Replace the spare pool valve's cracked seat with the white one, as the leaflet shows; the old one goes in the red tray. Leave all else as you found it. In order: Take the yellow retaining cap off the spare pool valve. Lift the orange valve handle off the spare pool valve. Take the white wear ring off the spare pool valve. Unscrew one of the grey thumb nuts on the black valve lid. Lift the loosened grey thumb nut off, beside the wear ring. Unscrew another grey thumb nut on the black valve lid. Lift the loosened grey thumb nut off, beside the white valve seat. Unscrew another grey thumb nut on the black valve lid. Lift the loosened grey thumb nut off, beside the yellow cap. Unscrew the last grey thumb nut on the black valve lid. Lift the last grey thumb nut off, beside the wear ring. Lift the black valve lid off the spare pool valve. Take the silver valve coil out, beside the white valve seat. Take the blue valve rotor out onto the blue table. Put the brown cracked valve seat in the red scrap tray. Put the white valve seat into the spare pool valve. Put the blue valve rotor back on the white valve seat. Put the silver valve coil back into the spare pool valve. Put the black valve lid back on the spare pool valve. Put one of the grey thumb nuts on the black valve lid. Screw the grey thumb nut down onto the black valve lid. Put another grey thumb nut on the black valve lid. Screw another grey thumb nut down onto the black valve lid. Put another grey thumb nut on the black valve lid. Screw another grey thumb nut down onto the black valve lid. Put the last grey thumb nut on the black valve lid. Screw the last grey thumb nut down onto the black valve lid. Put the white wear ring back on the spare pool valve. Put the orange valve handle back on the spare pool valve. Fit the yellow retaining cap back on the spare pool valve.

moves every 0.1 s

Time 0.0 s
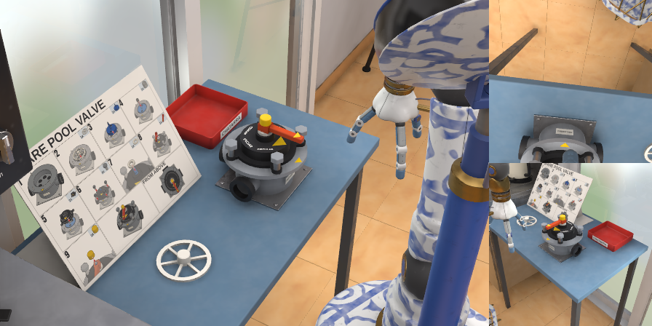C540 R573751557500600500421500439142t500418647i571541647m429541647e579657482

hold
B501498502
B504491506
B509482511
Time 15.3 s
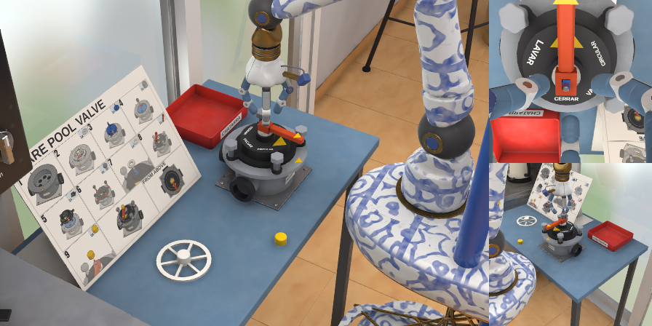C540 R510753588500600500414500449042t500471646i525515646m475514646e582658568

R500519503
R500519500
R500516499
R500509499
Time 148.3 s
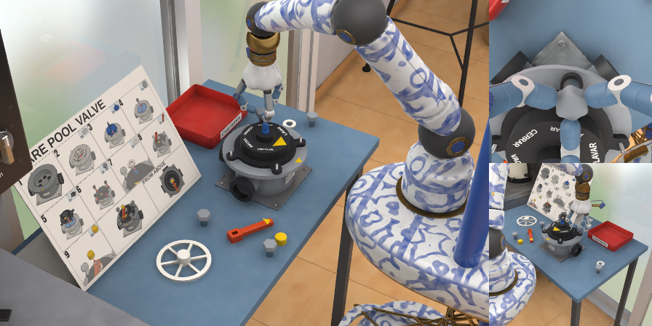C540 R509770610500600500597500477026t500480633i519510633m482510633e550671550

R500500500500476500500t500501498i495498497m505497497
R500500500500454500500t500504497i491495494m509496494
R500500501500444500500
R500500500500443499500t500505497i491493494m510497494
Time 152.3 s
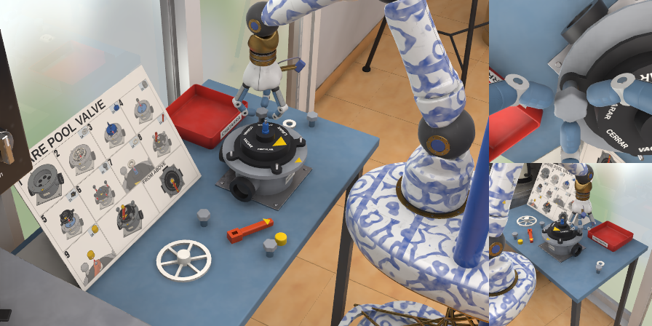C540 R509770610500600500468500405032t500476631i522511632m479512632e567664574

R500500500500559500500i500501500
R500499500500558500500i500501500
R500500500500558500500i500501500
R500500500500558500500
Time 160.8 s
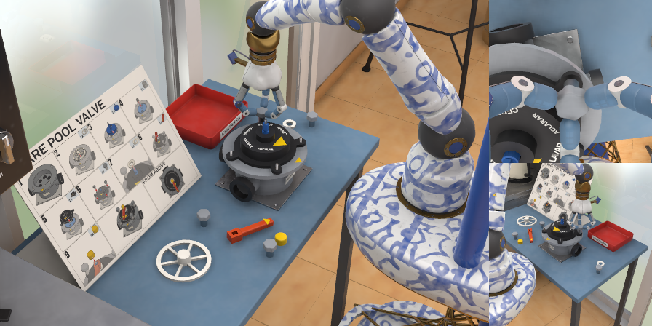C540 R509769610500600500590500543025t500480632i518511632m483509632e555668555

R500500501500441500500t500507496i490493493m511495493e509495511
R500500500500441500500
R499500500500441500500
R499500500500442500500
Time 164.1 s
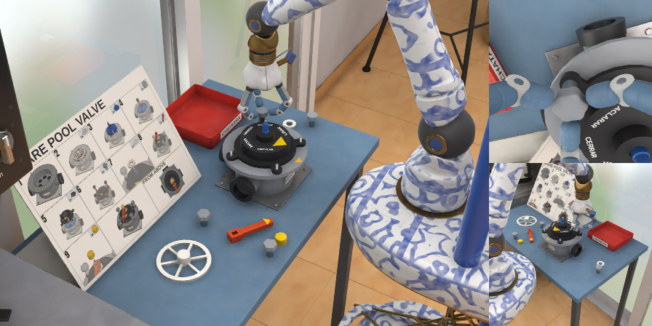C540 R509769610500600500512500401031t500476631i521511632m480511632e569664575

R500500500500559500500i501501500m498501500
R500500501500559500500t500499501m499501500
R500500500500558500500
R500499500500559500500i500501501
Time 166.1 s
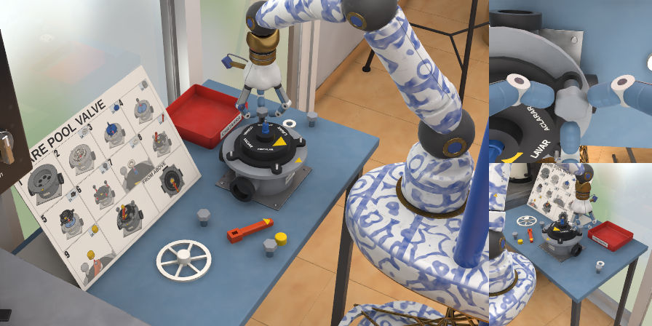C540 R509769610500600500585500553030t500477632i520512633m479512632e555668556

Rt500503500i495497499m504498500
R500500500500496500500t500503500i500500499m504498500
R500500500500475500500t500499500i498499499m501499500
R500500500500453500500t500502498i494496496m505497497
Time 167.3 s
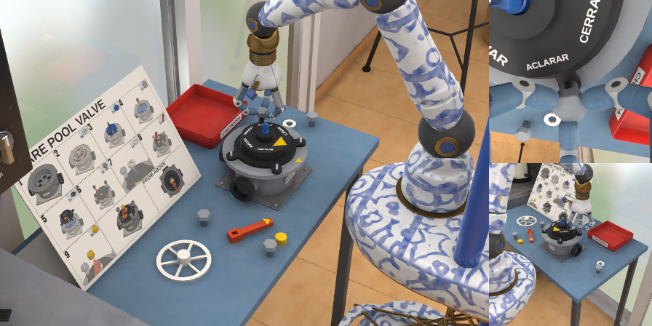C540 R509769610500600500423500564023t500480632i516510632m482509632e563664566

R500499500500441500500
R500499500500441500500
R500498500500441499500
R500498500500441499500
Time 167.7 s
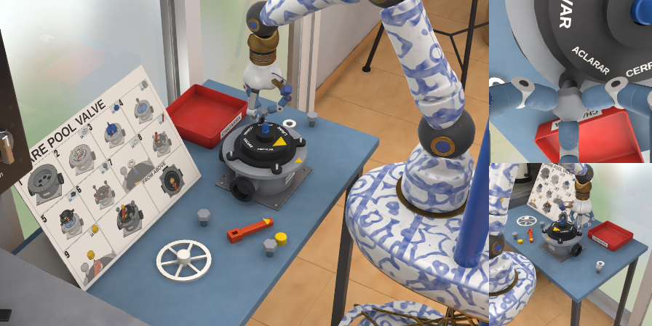C540 R508769610500600500402500480023t500480632i517509632m482508632e565664570

R501499500500442500500
R501499500500442500500
R500499500500442500500
R500499500500441500500
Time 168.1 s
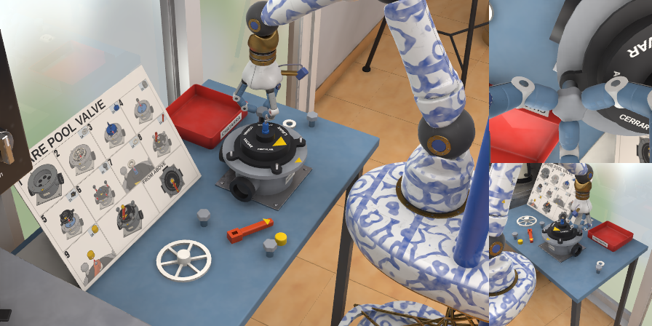C540 R508769610500600500454500411023t500480632i517509632m483509631e568663573

R500499500500441500500e503500504
R500499500500441499500
R500500500500442499500
R501500500499445500500i489495493m508496495
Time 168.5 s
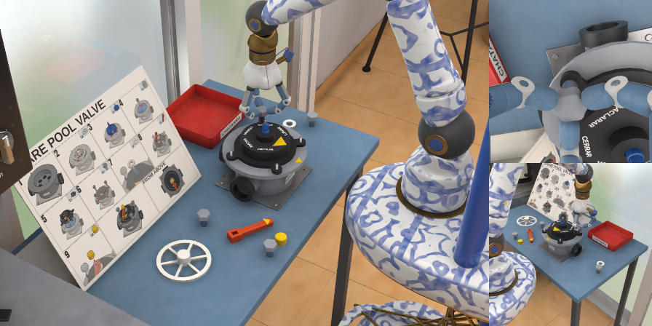C540 R508769610500600500540500408023t500480632i517509632m483509631e569664576

R501499500499466500500
R500498500500488500500
Rt500505497i491496494m507497496
R500499500t500503498i493497496m505498497
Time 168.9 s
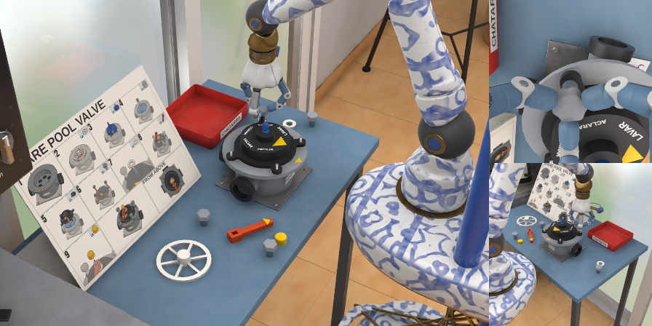C540 R508768610500600500566500425023t500480632i517509632m483509631e570664577

hold
hold
R500493500
R500487500
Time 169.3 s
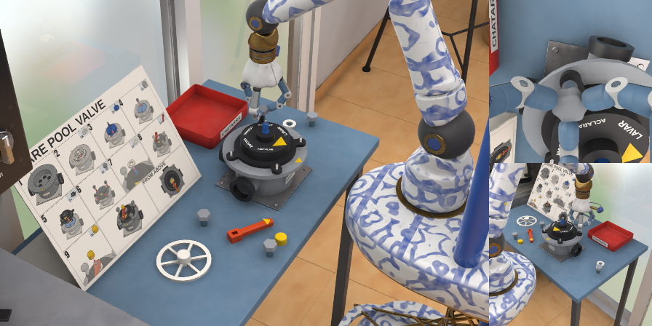C540 R508767610500600500566500425023t500480631i517510632m482509632e571663577

R501485500
R501486502500501500500
R502493509500506500500
R505503517500512500500
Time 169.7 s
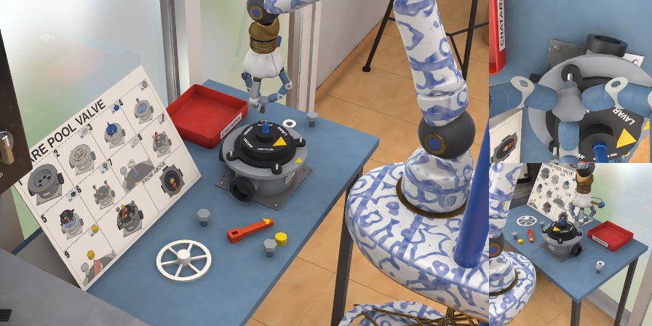C540 R509762612500600500563500422023t500480631i517510632m482509632e572662576

R508512529500518500500
R511518539500522500500
R512523545500523500500
R513526546501523500500t500504498i493496495m506497497
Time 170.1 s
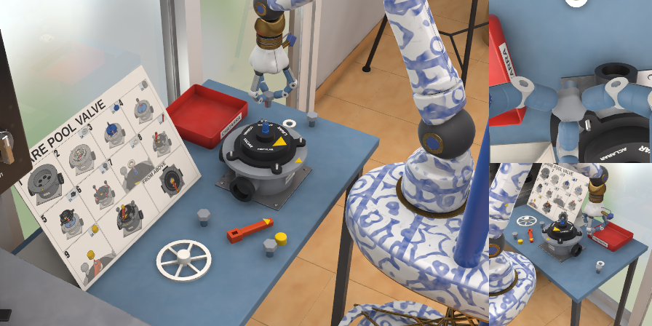C540 R513769627500600499536499407023t500480631i517510632m482509632e569666584

R513529545501523500500i492495494m507497496
R512530543501523500500t500506497i491495494m508496495
R511533540501523500500i490494494m509496495
R510534534501522500500
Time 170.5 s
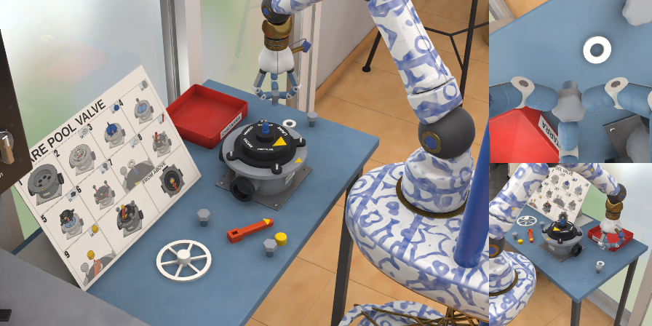C540 R518783646501600499501499400023t500480631i516509632m482508631e563676596

R506529522501516501500
R503522511501510501500t500504498i492496496m507497497e490513508
R501515504501505500500t500502499i497499499m502499499e492508503
R500510501t500499500i501500500m499500500
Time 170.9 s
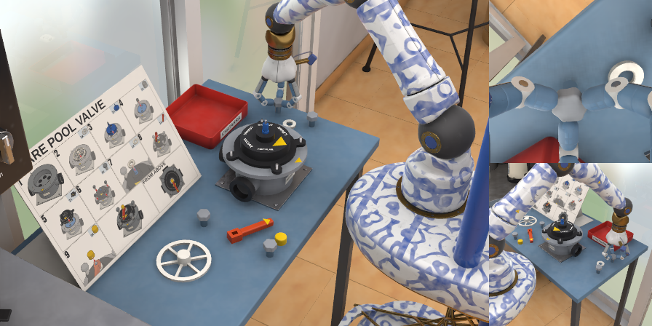C540 R520794653500600500484500401024t500480632i517510632m482508632e559682601

Ri501500500m499501500
Rt500498500i501501500m499501500
R500500499t500497500i502501500m498501500
Rt500494500i505503499m496503499
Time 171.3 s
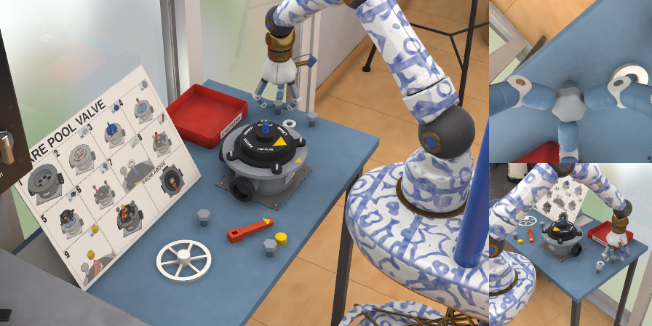C540 R520795653500600500484500401028t500477632i519511632m480509632e559682601

Rt500496500i505503500m496503500
hold
Rt500499501m499502501
hold
hold
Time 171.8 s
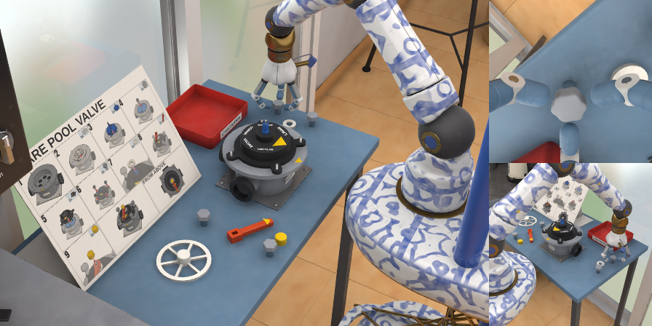C540 R520795653500600500484500401038t500472633i523513632m477513632e559682601

R500491500
R500482499500501500500t500498500i502501500m498502500
R499475496500503500500t500495501i505503501m495503501
R498472491500505500500
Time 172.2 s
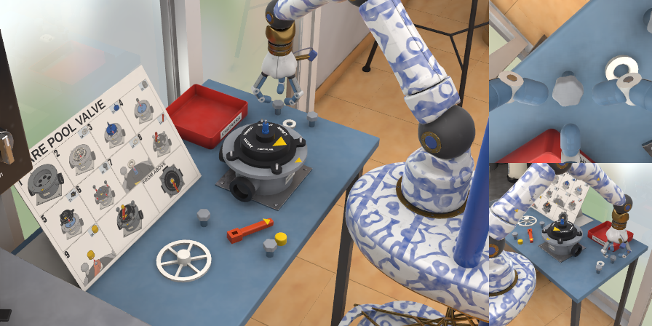C540 R519788652500600500482500402043t500470633i525515633m475515633e560679599

R497468480500509500500
R495467470500513500500
R493467463500516500500
R493470458499517500500
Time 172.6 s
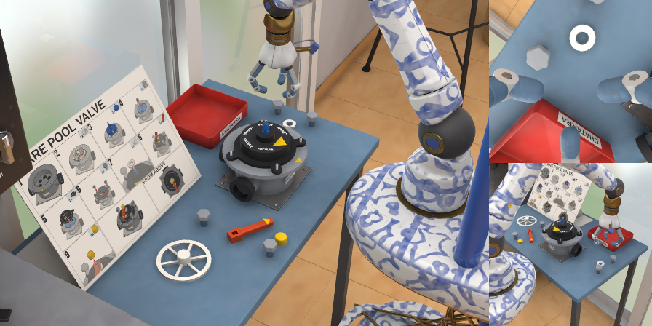C540 R518774640500600501464501407049t500467634i528516633m472516633e564670587

R493472455499517500500
R492474454499518500500
R492477454499518500500
R491479453499517499500
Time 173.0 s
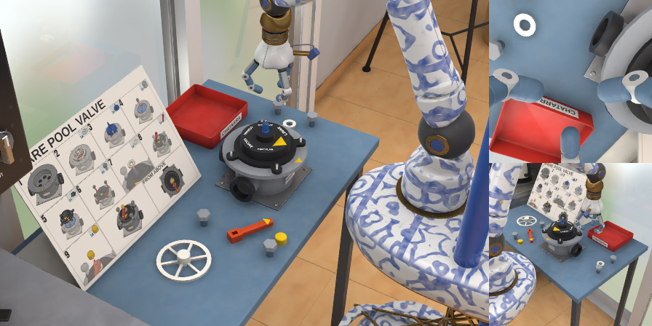C540 R515763620499600501441500419049t500467634i528516633m472516633e571662574

R491481452499517499500
R491483451499518500500
R492486453499517500500
R493491457499516500500
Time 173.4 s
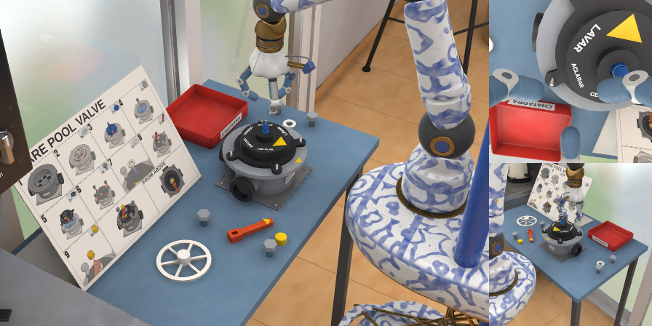C540 R512755599500600501422500437049t500467634i528516633m472516633e577658565

R494497468499513500500
R496503479499509500500
R498511489500505500500
R499519496
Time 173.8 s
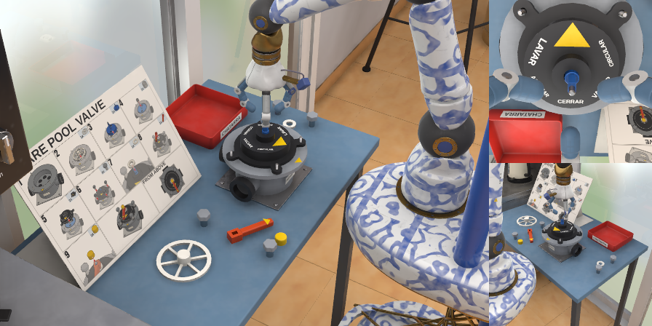C540 R510757589500600501414500450049t500467634i528516633m472516633e578658562

R500526500
R500530501
R500525500
R500516500
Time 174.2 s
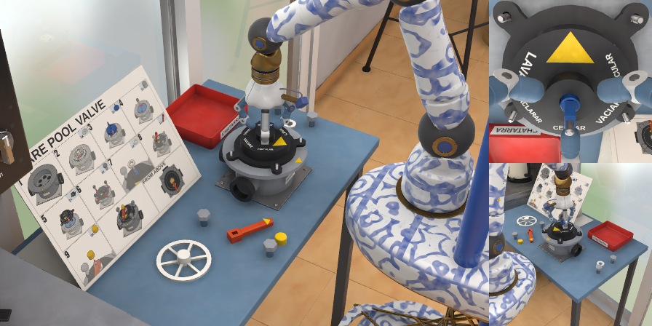C540 R510768589500600500414500450049t500467634i528516633m472516633e573660563

R501507500
hold
hold
hold
Rt500503499i498499499m502499499
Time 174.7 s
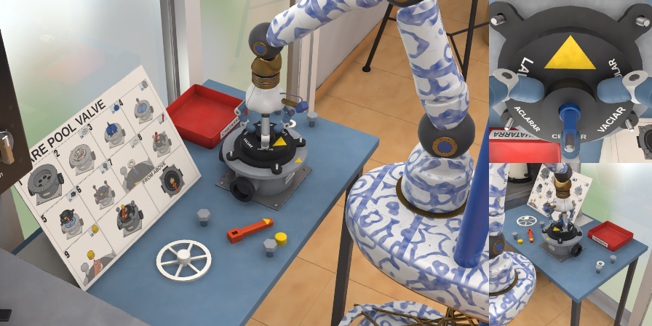C540 R510770589500600500414500450049t500468634i528516633m472516633e572660564

R500500501500499500500t500505499i496497499m504498499
hold
R500500500500501500500t500498500i496498500m504497500
Ri500501500m504498500
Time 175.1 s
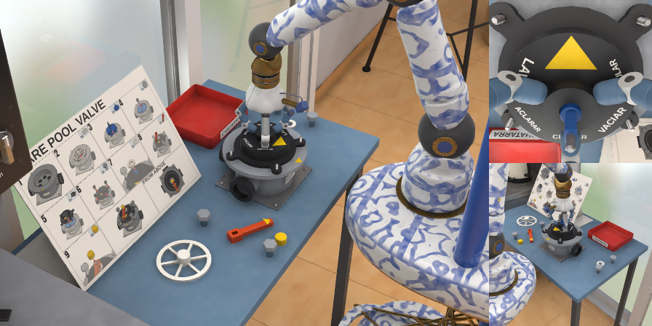C540 R510770589500600500413500450042t500469633i525514633m476514633e572660564

Ri499500500m501500500
Rt500503499i494497497m505497497
Rt500508497i488493494m510494494
Rt500511495i485491491m514492491
Rm513493492
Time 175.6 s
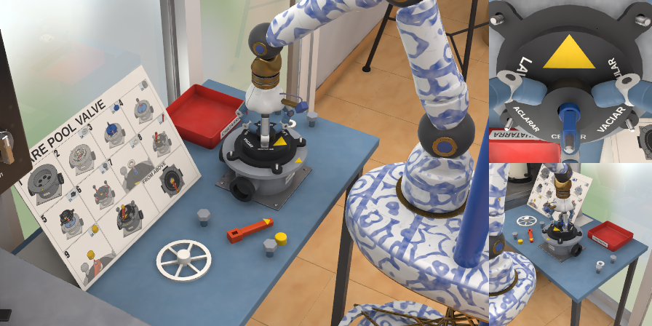C540 R510770589500600500413500450038t500471632i523514632m478512631e572660564

Rt500506498i490494495m509495496
R500493500t500505498i491494495m508496496
R500486500
R501477500
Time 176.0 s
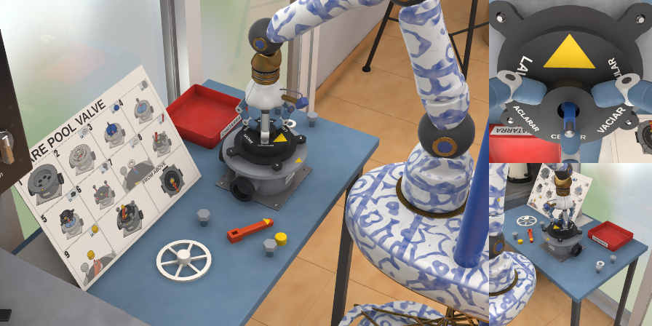C540 R510766589500600500413500450038t500470633i523514632m478512632e573660563

R501468500
R500461500t500507497i490494494m509495495
R500460500t500508496i488493493m511494494
R501468501t500510495i487492492m512493493
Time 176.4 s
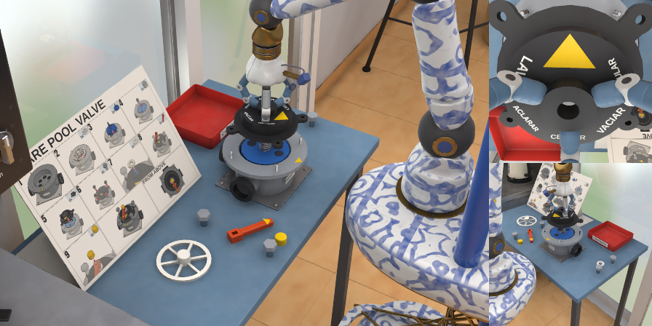C540 R510750589500600501413500450038t500470633i523514632m478512631e580657561

R504478503
R513485509t500509496m512494493
R524487515
R535491522
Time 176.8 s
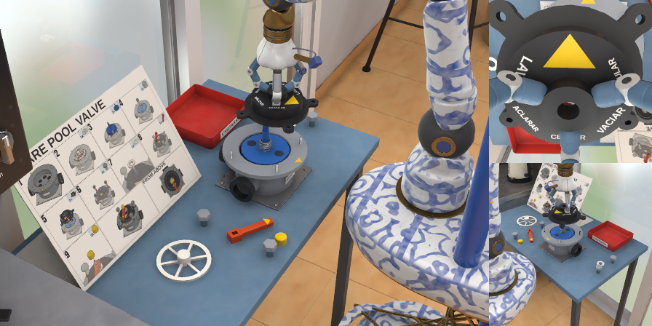C540 R518744594500600501413500450038t500470632i523514632m479512631e586656561

R542497527
R545504530
R545511529
R542519526
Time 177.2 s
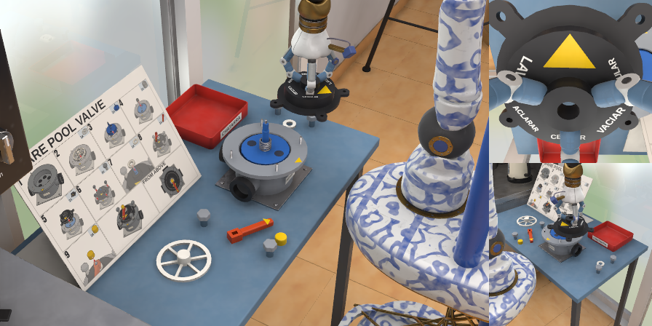C540 R537747607499600500413500450038t500470632i523514632m479512631e596655560

R539527524
R533535522500499499500
R527542518
R521548514
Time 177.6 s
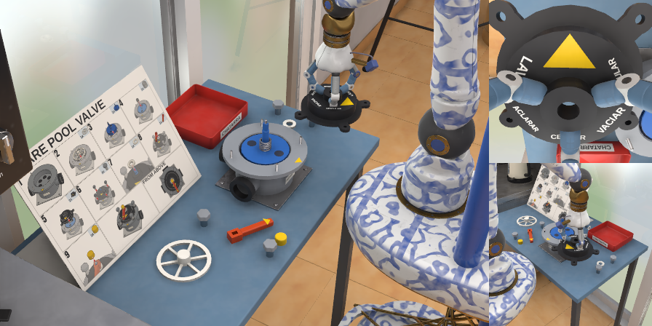C540 R550764616500600500414500449038t500470632i523514632m479512631e594655563

R517550511
R511550507
R506548504e466512523
R503540502e470512520
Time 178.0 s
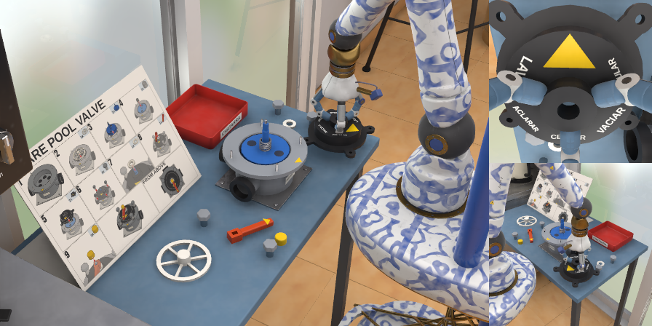C540 R555785619500600500414500449038t500470632i523514632m479512631e580659573

R501529501t500507497i490494495m509495496e480510516
R501518500t500502499i496498499m503498499e488507511
R500510500t500499500i501500500m499500500e494504506
R500504500t500499500i501500500m499501500
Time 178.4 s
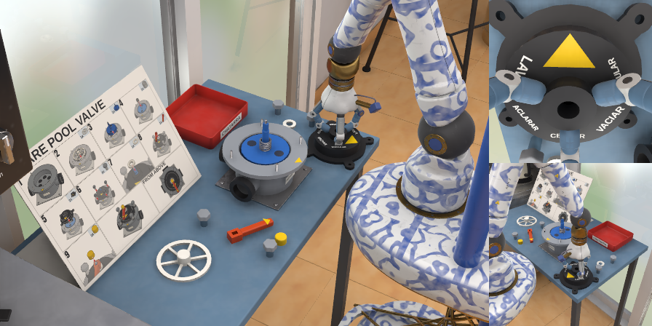C540 R555793619500600500414500449041t500469633i524514633m477513632e574662578

Rt500498499i501501499m499501499
Rt500498500i502501500m499501500
Rt500497502i503502501m497502500
Rt500498501i503501501
Rt500499500m497502501
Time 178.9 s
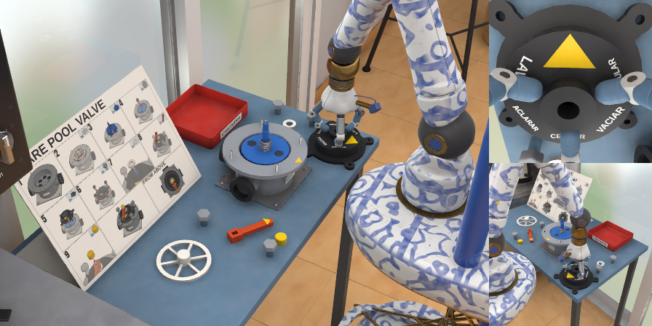C540 R555793619500600500414500449047t500466634i527516633m474514632e574662578

Rt500501500
Rm498501501
hold
Rt500501500
R500499500
R500492500
